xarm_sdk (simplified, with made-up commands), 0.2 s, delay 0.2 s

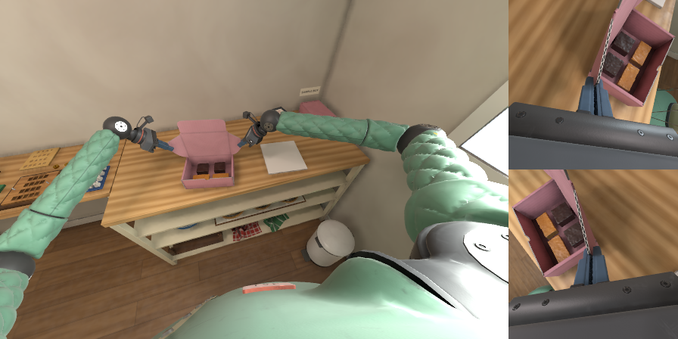R 768 -120 162, 34 57 -75, 85 -53 -2, 2. L 827 210 162, 13 -65 -75, -98 -20 1, 2. Base. Head -15 49. Camera 139 -20 712, 63 -17 -76, -26 -97 0
right.set_servo_cartesian([768.2, -120.3, 162.4, -178.8, -41.8, 57.1])
right.set_gripper_position(17)
left.set_servo_cartesian([826.6, 209.9, 162.3, 179.0, -41.7, -77.7])
left.set_gripper_position(15)
base.move(0.0, 0.0, 0.0)
head.move(-14.9, 49.0)

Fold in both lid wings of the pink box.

right.set_servo_cartesian([753.4, -106.8, 161.4, -180.0, -42.0, 41.0])
right.set_gripper_position(2)
left.set_servo_cartesian([808.3, 204.1, 162.0, 180.1, -42.1, -61.5])
left.set_gripper_position(0)
head.move(-14.8, 49.0)
